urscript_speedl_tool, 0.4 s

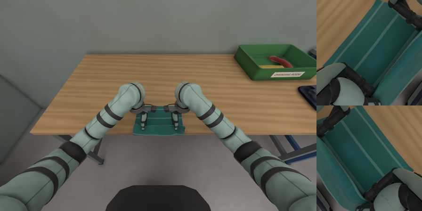R 78 499 268, 1 83 -56, -14 56 82, 0, tips 13 27 106, 19 39 104, 4 41 105. L -67 500 267, 0 82 -57, -12 -56 -82, 1, tips 12 -30 105, 17 -43 106, 3 -43 106. Base. Head 0 43. Camera 541, 0 78 62, 100 0 0

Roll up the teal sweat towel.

speedl(in_tool([-0.005, 0.035, 0.005, 0.57, 0.08, -0.01]), a=5) # right
rq_move(255) # right
set_thumb([0.000, 0.000, 0.000]) # right
set_index([0.000, 0.000, 0.000]) # right
set_middle([0.000, 0.000, 0.000]) # right
speedl(in_tool([-0.005, -0.035, 0.005, -0.57, 0.09, 0.00]), a=5) # left
rq_move(255) # left
set_thumb([0.000, 0.000, 0.000]) # left
set_index([0.000, 0.000, 0.000]) # left
set_middle([0.000, 0.000, 0.000]) # left
set_base([0.000, 0.000, 0.000])
set_head([0.00, 0.00])
